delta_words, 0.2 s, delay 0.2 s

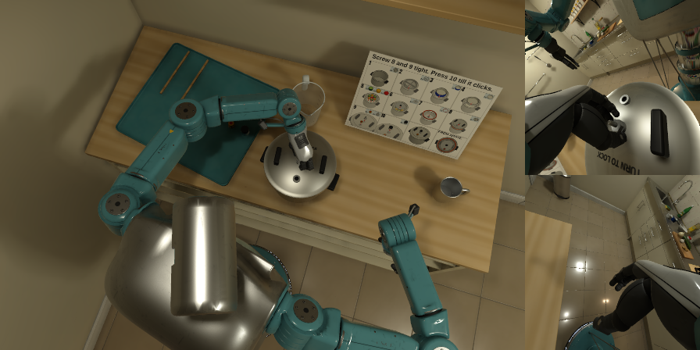R 303 1158 133, -16 95 26, 53 30 -80, 66, tips 15 7 124, 21 88 125, 4 88 125. L 60 1208 432, 0 100 0, -49 0 87, 30, tips 14 -24 124, 23 -68 125, 6 -69 125. Base. Camera 1395, -5 95 30, 100 5 0

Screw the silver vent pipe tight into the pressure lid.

R close 1t499499500i500500500m500500500 L down 1 ccw 26 open 1t501500500i500499500m501499500 B500500500
